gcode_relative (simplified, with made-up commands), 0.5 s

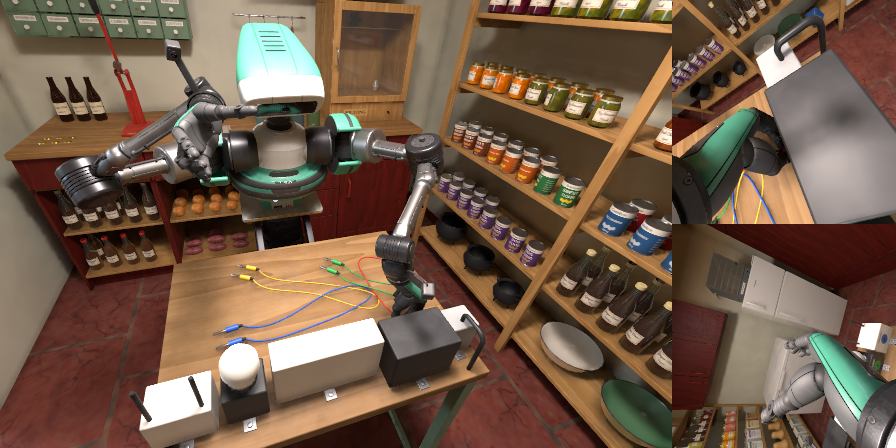R 506 -145 495, 81 57 15, 58 -73 -36, 96, tips 15 -12 123, 21 106 124, 4 106 125, -13 107 122, -28 104 102. L 589 183 46, 10 -33 -94, 10 -94 34, 5, tips 13 -38 124, 26 -59 125, 7 -58 125, -10 -42 56, -22 -42 51. Base. Camera 980 -132 658, -77 28 -58, 30 95 5

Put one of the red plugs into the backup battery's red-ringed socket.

T2 G91 G1 X-12.2 Y1.5 Z-2.0 A0.0 B0.0 C0.0 S0.0
T2 M100 (thumb) -2.2 7.7 8.0
T2 M100 (index) 0.6 -4.6 3.4
T2 M100 (middle) 0.6 -3.6 3.0
M100 (base) 0.6 0.0 -0.1
